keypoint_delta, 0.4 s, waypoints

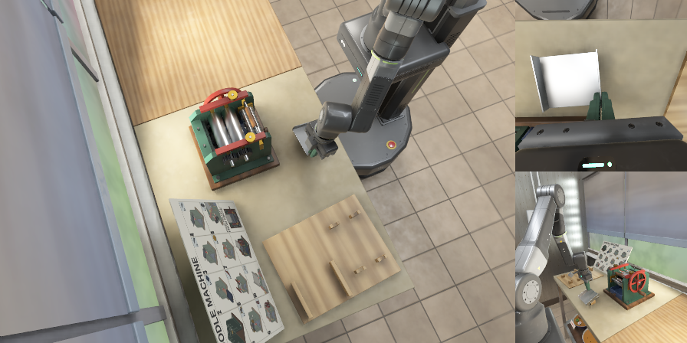R 146 1085 423, -14 99 -7, 44 0 -90, 2. Base. Camera 1144, -3 95 31, 100 3 0

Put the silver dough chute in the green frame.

R440372493500499496495500504
